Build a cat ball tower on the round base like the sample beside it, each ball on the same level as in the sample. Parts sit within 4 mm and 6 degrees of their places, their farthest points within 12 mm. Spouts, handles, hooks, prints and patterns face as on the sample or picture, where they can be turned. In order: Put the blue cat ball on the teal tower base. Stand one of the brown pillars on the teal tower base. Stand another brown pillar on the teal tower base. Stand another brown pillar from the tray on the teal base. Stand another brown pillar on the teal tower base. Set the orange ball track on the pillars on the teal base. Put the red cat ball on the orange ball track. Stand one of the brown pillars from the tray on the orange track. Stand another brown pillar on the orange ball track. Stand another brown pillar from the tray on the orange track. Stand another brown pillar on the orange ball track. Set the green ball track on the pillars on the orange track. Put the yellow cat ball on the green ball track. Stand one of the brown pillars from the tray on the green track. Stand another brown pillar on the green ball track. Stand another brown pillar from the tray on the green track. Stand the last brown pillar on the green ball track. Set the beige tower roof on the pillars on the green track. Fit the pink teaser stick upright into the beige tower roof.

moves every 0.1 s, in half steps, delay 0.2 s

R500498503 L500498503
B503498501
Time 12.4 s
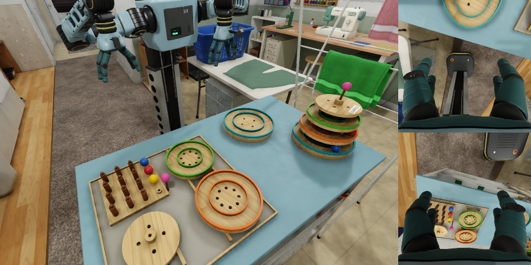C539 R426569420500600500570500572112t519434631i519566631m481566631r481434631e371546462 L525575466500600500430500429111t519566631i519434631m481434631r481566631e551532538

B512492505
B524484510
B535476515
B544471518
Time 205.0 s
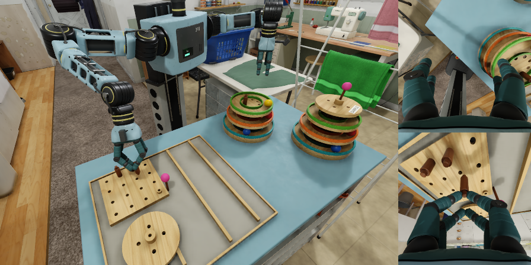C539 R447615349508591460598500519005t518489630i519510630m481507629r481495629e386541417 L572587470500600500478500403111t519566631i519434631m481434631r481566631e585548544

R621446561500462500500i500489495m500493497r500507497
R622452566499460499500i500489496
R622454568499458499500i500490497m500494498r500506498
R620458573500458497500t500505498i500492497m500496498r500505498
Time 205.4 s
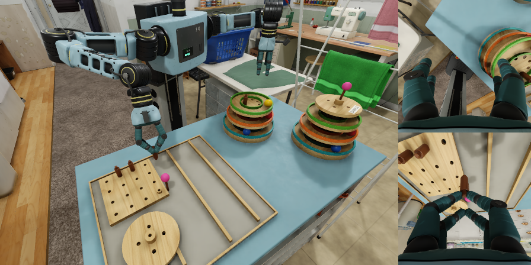C539 R465605358514591462593500536005t518489630i519510630m481507629r481495629e389544412 L572587470500600500478500403111t519566631i519434631m481434631r481566631e585548544

R620458576501456499500i500493497m500497499r500504498
R618458578501454499500t500504499i500494498m500498500r500502499
R616458583500454500500t500503499i500495498m500499500r500501499
R615458584500454500500i500496498
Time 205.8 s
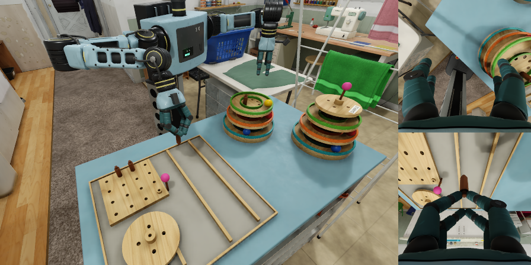C539 R485598369523591466582500557005t518489630i519510631m481507629r481495629e397547401 L572587470500600500478500403111t519566631i519434631m481434631r481566631e585548544

R613458588500454500500t500502499i500497499m500500499r500499500
R610458591501452499500m500501500
R607458594500452497500e621522450
R605458596500452497500t500503499i500495498m500499499r500502499
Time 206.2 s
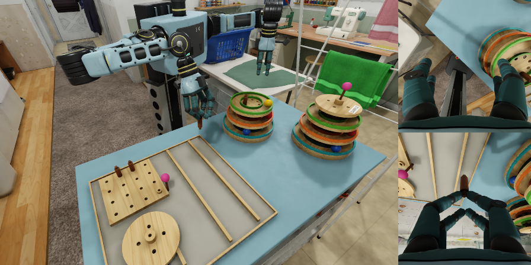C539 R504591382530592473565501576006t518489631i519511631m481508630r481494629e413554389 L572587470500600500478500403111t519566631i519434631m481434631r481566631e585548544

R602458596499454499500t500504499i500493497m500496499r500504499
R599458599500454500500
R597458603500456500500i500493497m500496499r500504499
R594458606501456499500i500494498m500497499r500503499
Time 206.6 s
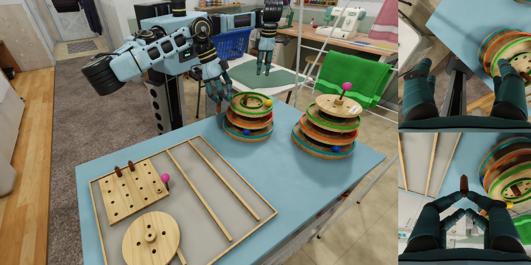C539 R522585397536591482543500590006t518489631i519511631m481508629r481494629e434557382 L572587470500600500478500403111t519566631i519434631m481434631r481566631e585549544

R592462609500458497500t500503499i500496499m500499500r500501500
R589468609500460497500t500502499i500497499m500501500r500499500
R583484606500464497500i500497499
R573504599501468499500i500497499m500501500r500499500e597492531
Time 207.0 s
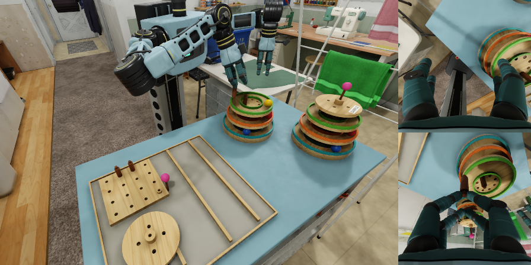C539 R538578414539592492519500598005t518489631i519511631m481508630r481494630e456556381 L573587470500600500478500403111t519566631i519434631m481434631r481566631e585548544

R559530582501472499500t500501500i500498499
R543552562501478499500t500502500i500496499r500501500
R526562539500484497500t500503499i500495498m500499499
R512562521t500503499i500496499m500499500
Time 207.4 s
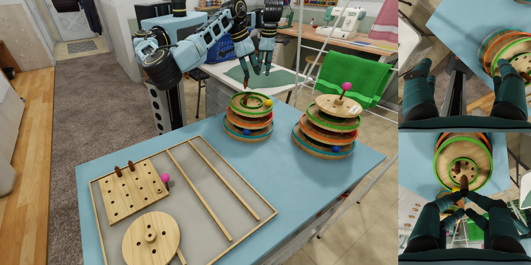C539 R551577431540592500500500600006t518489631i519511631m481509630r481493630e474555386 L573587470500600500478500403111t519566631i519434631m481434631r481566631e585549544

R504550510t500502499i500497499
R499538504m500501500r500499500
R497522500i500498499m500501500
Rt500501499
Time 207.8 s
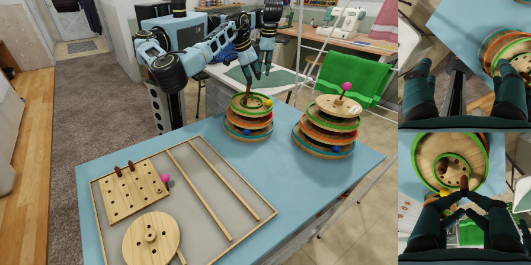C539 R555587436540591503493500600006t518489631i519511631m481509630r481494630e476559388 L573587470500600500478500403111t519566631i519434631m481434631r481566631e585549544

Rt500501500m500501501
Ri500497499m500500501
Rt500504499i500494498m500497499r500503499
hold
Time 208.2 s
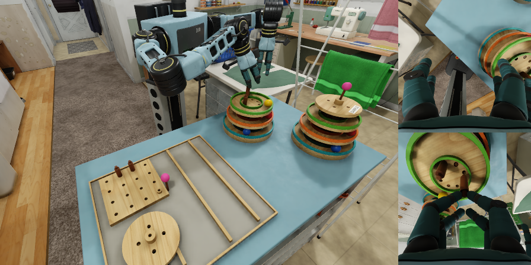C539 R554590436541591503493500600007t518489631i519511631m481510630r481493630e476561388 L573587470500600500478500403111t519566631i519434631m481434631r481566631e585549544

Rt500503499i500496499m500498499r500502500
Rt500502499r500500501
R497500500i500497499m500501500r500499500
Ri500497499r500499500
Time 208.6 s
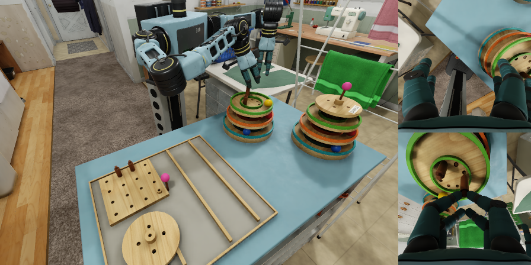C539 R554590436541591503493500600006t518489631i519511631m481508630r481494630e476561388 L573587470500600500478500403111t519566631i519434631m481434631r481566631e585549544

Rt500501500i500498499m500501501
Rr500499500
Rm500501501
hold
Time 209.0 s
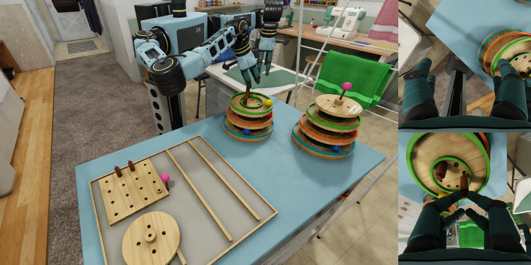C539 R554590436541591503493500600006t518489631i519511631m481509630r481493630e476561388 L573587470500600500478500403111t519566631i519434631m481434631r481566631e585549544

hold
R497506500
R497512500
R497518500
R497518500
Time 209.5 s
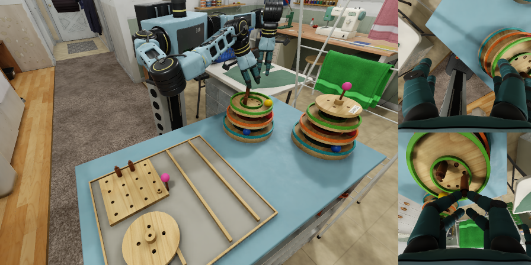C539 R554590436541591503493500600007t518488631i519511631m481510631r481492630e476561388 L573587470500600500478500403111t519566631i519434631m481434631r481566631e585549544

R499520501
R501522501
R503524503i500499500
R504526501
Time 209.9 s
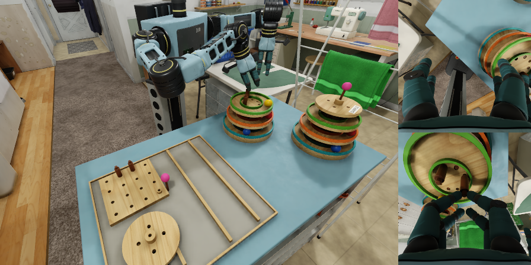C539 R554593436541591503493500600007t518488631i519511631m481510631r481492630e475563387 L573587470500600500478500403111t519566631i519434631m481434631r481566631e585549544

R503526503
R503526500
hold
R500520500
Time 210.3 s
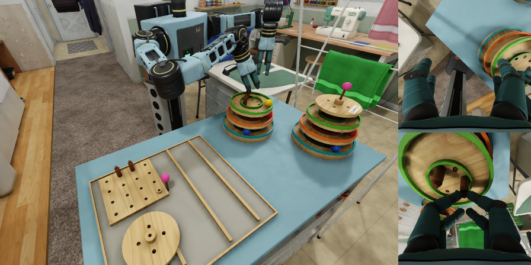C539 R555596436541591503493500600006t518489631i519511631m481510631r481492630e475564388 L572587471500600500478500403111t519566631i519434631m481434631r481566631e585549544

Ri500498500
Ri500497500m500499500
R497506500t501503499i500496499m500498499r500502499
R494494500i500495499m500497499r500503499
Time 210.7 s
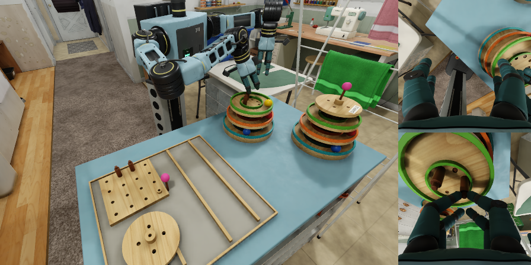C539 R555597436541591502493500600006t518489631i519511630m481510631r481492630e475564388 L572587471500600500478500403111t519566631i519434631m481434631r481566631e585549544

R494492500
R494492500m500498499
hold
Ri500495498m500499499r500501500
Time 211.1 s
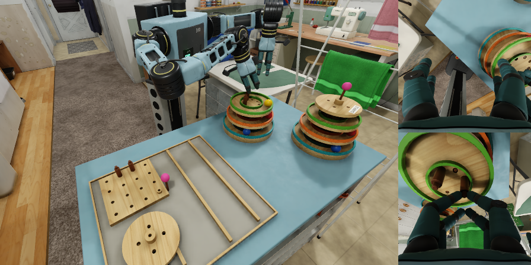C539 R555596436540591503493500600006t518489631i519511631m481508630r481494630e475564388 L573587470500600500478500403111t519566631i519434631m481434631r481566631e585549544

Rt500502500i500496499m500501500r500500501
Ri500497499r500499500
Rt500501500i500499500
R497494500t500500499i500500499m500499500r500500499
R497484500t500498500i500502500m500502500r500498500
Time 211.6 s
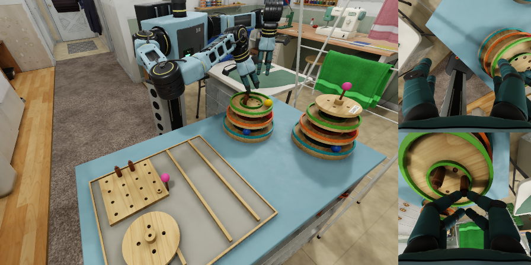C539 R554596436541591503493500600006t519489631i519511631m481509630r481493630e475564387 L573587470500600500478500403111t519566631i519434631m481434631r481566631e585549544

R497468500t500496500i500504500m500504500r500496500
R490456490t500493500i500507500m500508501r500491501
R479454473500502500500t500495500m500507501r500491501
R461464448500510500500m500506501r500492501
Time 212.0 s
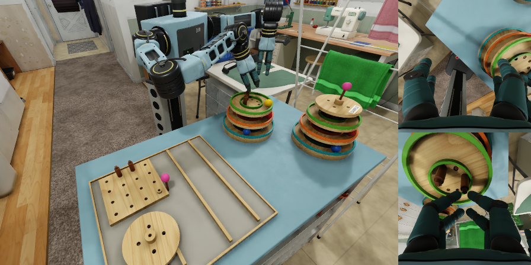C539 R554593436541591503493500600011t519486631i519513631m481511630r481491630e475563387 L573587470500600500478500403111t519566631i519434631m481434631r481566631e585549544

R443478427500518500500t500499500
R428492408500528500500
R417502397500534500500e384496473
R410512395500538503500m500501500r500499500e377494480
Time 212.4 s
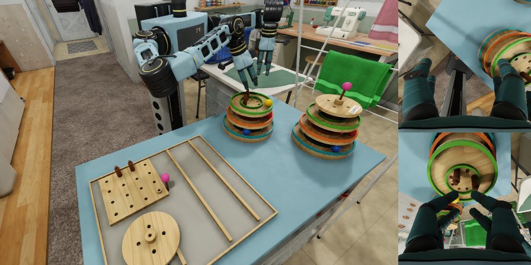C539 R548587427541591500499500600021t519482631i519519631m481517631r481483631e469561385 L573587470500600500478500403111t519566631i519434631m481434631r481566631e585549544

R404518395500542503500
R401524398500544503500
R398526401499546501500
R397526405499546501500
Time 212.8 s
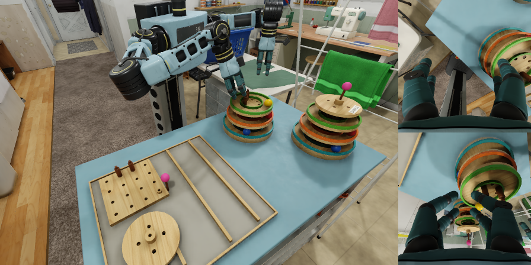C539 R534589410540591492520500598021t519482631i519519631m481518631r481482631e449560381 L573587470500600500478500403111t519566631i519434631m481434631r481566631e585548544

R394526408499546501500
R393524412500548500500
R391522416500548500500
R388522422500548500500
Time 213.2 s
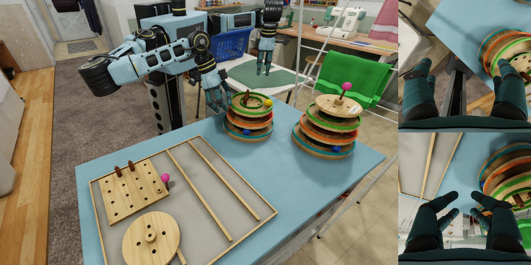C539 R517594394537591482545500590021t519482631i519519631m481518631r481481631e427558383 L572587470500600500478500403111t519566631i519434631m481434631r481566631e585548544

R388524425500548503500
R387524429500548503500e411466564
R385524433500548503500e418468568
R382522436499548501500e425470572
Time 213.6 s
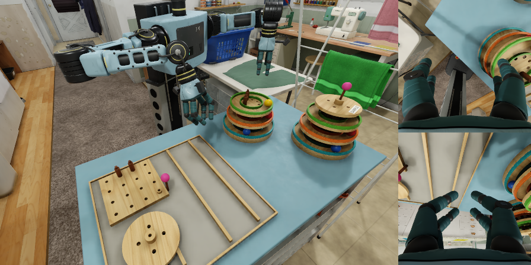C539 R499598380531591473567499574021t519482631i519519631m481518631r481481631e408552392 L572587470500600500478500403111t519566631i519434631m481434631r481566631e585548544

R378522440499548501500e434466575
R374524441499548501500e441468577
R371524444500548500500e449470577
R369524448500546500500e459474573
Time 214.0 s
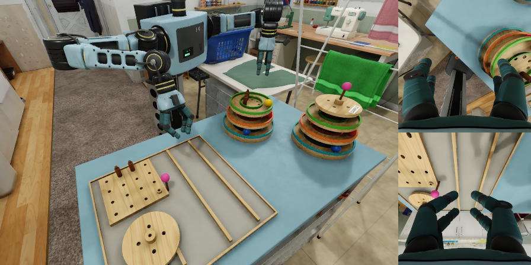C539 R480602369522591466584500554021t519482631i519519631m481518631r481481631e395546404 L572587470500600500478500403111t519566631i519434631m481434631r481566631e585548544

R368524453500546500500e465476570
R368528458499544501500e471478565
R368530461499542501500e476482559
R372534465500538503500e482488548
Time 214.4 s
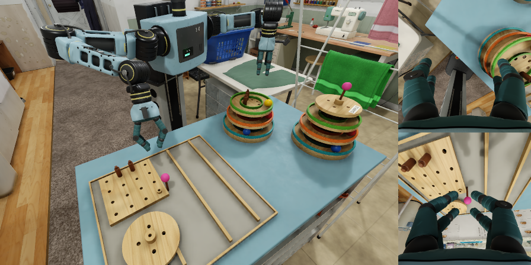C539 R459606360513591461595499530021t519482631i519519631m481518631r481481631e387541417 L572587470500600500478500403111t519566631i519434631m481434631r481566631e585548544

R380536471500534503500
R394540477500530503500
R411542483499524501500
R435544488
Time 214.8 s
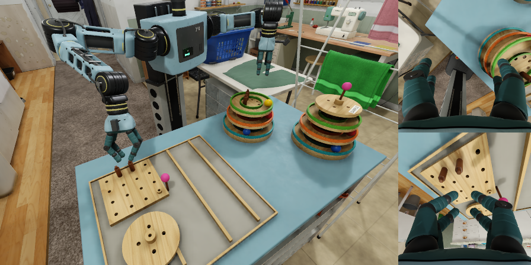C539 R438612354504591460600500509021t519482631i519519631m481518631r481481631e383539426 L572587470500600500478500403111t519566631i519434631m481434631r481566631e585548544

R458546494500508500500
R477542497
R490534501
R497522503
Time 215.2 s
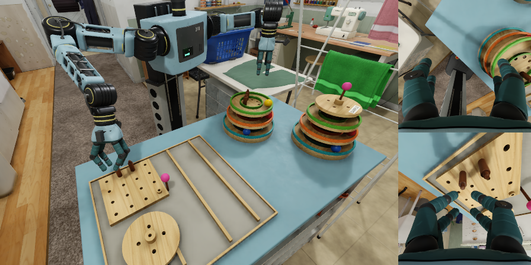C539 R427619351501591459600500501021t519482631i519519631m481518631r481481631e382538428 L572587470500600500478500403111t519566631i519434631m481434631r481566631e585548544

hold
hold
R500500503
hold
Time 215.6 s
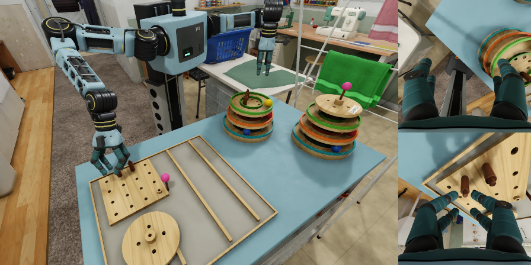C539 R427623351500591459600500500021t519482631i519519631m481518631r481481631e383539426 L572587470500600500478500403111t519566631i519434631m481434631r481566631e585548544

hold
hold
hold
R501498504
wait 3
Rt500505500i500494500m500495500r500505500
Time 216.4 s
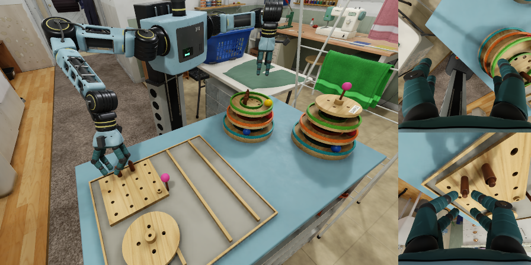C539 R427623351500591460600500500021t519482631i519519631m481518631r481481631e383539426 L572587470500600500478500403111t519566631i519434631m481434631r481566631e585548544

hold
Rt500505500m500495500r500505500
Rt500504500i500496500m500495500r500505500
Rt500507497i500490496m500490496r500509496
Rt500508497i500488495m500489496r500511496
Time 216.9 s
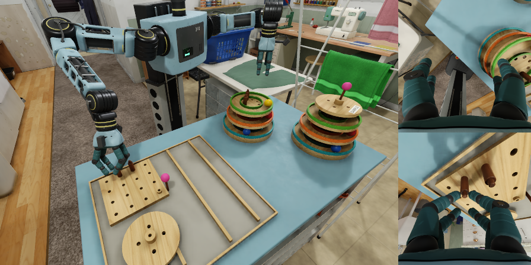C539 R427623351500591460600500500012t519486631i519514631m481514631r481486631e383539426 L572587470500600500478500403111t519566631i519434631m481434631r481566631e585548544

R499496504t500505498i500492497m500494497r500506497
R499484504t500505499i500492497m500496499r500504499
R500468503
R504444504500498500500m500497499e494492523
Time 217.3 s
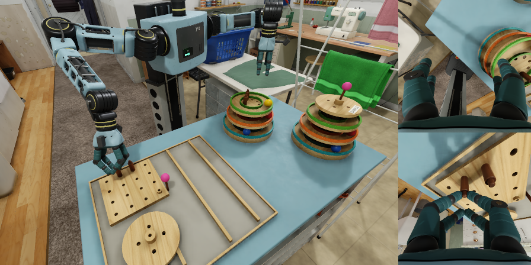C539 R427623351500591460600500500005t519489630i519511630m481506629r481493629e383539426 L572587470500600500478500403111t519566631i519434631m481434631r481566631e585548544

R510422504500494500500t500504499i500493498m500498500r500502500e492490530
R522402509500486500500t500503499i500495498m500500499r500501500e492494530
R541390513500476500500m500500499r500501500
R565390521500468500500t500502499m500501500r500499500
